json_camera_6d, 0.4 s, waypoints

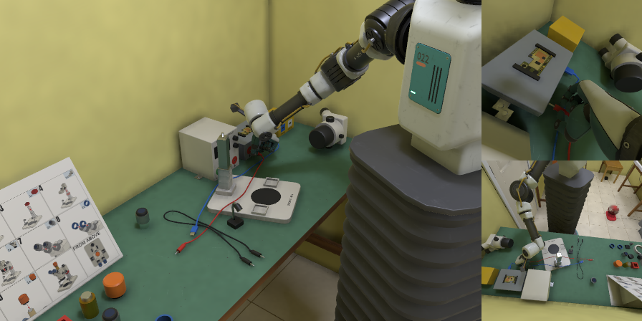R 61 -18 1654, -22 85 48, 61 -27 75, 0, tips 18 35 107, 20 56 108, 6 45 63, -10 43 55, -22 42 51. Base. Camera 1570, -4 -86 -51
{"arm": {"position": [0.061, -0.018, 1.654], "rotation": [-0.761, -0.457, 0.461, 0.611, -0.265, 0.746], "gripper": 0.000, "thumb": [0.018, 0.035, 0.107], "index": [0.020, 0.056, 0.108], "middle": [0.006, 0.045, 0.063], "ring": [-0.010, 0.043, 0.055], "little": [-0.022, 0.042, 0.051]}, "base": [0.000, 0.000, 0.000]}

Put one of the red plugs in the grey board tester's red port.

{"arm": {"position": [0.056, -0.020, 1.657], "rotation": [-0.761, -0.458, 0.460, 0.611, -0.266, 0.746], "gripper": 0.000, "thumb": [0.018, 0.043, 0.103], "index": [0.021, 0.048, 0.102], "middle": [0.006, 0.045, 0.063], "ring": [-0.010, 0.044, 0.055], "little": [-0.022, 0.042, 0.051]}, "base": [0.000, 0.000, 0.000]}
